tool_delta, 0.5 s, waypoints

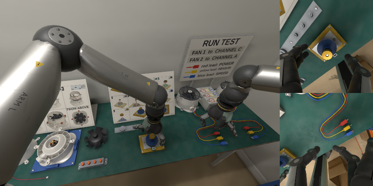R 361 523 319, 1 100 -1, 94 -1 -34, 34, tips 0 -27 145, 23 102 129, 0 25 147, -23 102 129. L 61 572 290, 1 100 -1, 77 -1 -64, 100, tips 0 61 145, 23 -58 146, 0 -57 146, -23 -101 130. Base. Camera 655, 0 68 74, 100 0 0

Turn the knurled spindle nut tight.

R500500500500500500501t500499500i500500500m500500500r500500500 L501506499500500371468t500487499i500521500m500522500r500499499 B500500500
